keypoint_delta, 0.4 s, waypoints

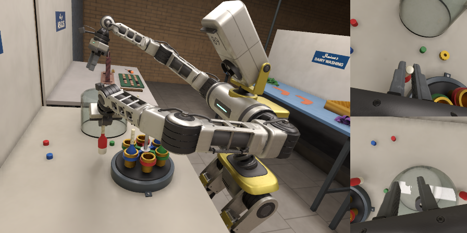R -353 238 1000, -28 94 -20, -59 0 81, 30. L -219 393 767, -26 77 58, 91 0 41, 12. Base. Camera 571, 6 39 92, 99 -16 0

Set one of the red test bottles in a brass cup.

R500500500 L548366471491500495512500505 B500500500
